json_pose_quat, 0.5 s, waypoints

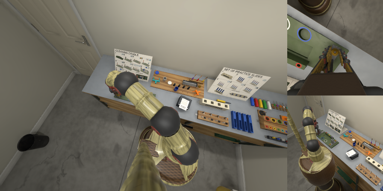R 340 605 51, 0 0 -100, -58 81 0, 25. Base. Camera 31 220 1015, 37 11 -92, 31 -95 1
{"arm": {"position": [0.340, 0.605, 0.051], "rotation": [0.002, 0.304, -0.953, 0.000], "gripper": 0.025}, "base": [0.000, 0.000, 0.000]}

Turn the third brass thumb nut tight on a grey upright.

{"arm": {"position": [0.342, 0.604, 0.051], "rotation": [0.002, -0.166, -0.986, 0.001], "gripper": 0.017}}
